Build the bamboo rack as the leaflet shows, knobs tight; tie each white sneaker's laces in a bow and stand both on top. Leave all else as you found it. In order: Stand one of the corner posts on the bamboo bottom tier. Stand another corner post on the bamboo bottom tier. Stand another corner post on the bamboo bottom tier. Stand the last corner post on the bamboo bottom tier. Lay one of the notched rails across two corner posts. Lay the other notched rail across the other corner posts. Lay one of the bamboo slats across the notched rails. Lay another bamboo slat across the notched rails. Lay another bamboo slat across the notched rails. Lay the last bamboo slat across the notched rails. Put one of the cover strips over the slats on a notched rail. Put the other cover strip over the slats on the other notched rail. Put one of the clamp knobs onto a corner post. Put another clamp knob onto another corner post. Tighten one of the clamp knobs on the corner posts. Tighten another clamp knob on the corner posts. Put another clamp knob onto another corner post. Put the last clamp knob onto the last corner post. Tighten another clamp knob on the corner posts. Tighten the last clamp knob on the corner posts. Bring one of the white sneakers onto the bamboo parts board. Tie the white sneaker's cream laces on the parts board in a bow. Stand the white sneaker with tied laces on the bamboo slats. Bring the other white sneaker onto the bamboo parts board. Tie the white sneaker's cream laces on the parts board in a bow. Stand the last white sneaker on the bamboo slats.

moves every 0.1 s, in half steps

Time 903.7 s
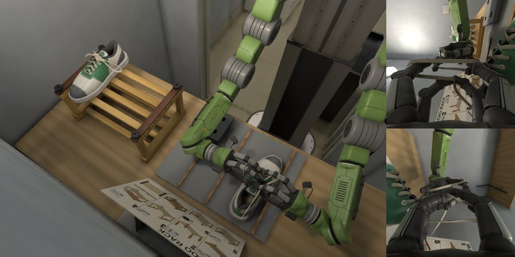C561 R539713326582484445484401505000t518497644i518508644m482546647r482463646e531697419 L544713319418484554484599504066t519537646i518455647m482500639r482511644e621692352

Rt500507496
hold
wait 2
Rt500481503i500508503
hold
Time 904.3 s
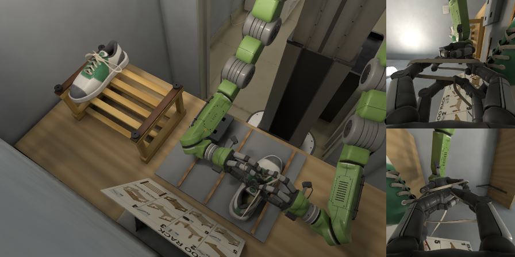C561 R539713326582484445484401505005t518489645i518509644m482547647r482463646e531697419 L544713319418485554484599504066t519537646i518455647m482500639r482511644e621692352

Rt500480502
Rt500485500
Rt500490500
hold
